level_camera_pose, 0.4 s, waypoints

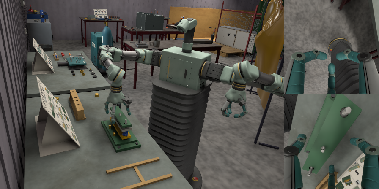R -104 623 1078, 0 100 1, -91 1 -41, 120, tips 0 -80 147, 53 30 146, -54 31 146. L 475 523 967, 0 100 1, -91 0 -42, 27, tips 0 21 132, 19 -11 133, -19 -11 133. Base. Camera 753, 3 41 91, 100 -7 0
R474656519500600501409501459120t500500500i500500500m500500500 L619631492500600501409500458027t500500500i500500500m500500500 B500500500

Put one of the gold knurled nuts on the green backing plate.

R474653519501600501409502459123t500502500i503502500m497502500 L619631492500600500409500459027
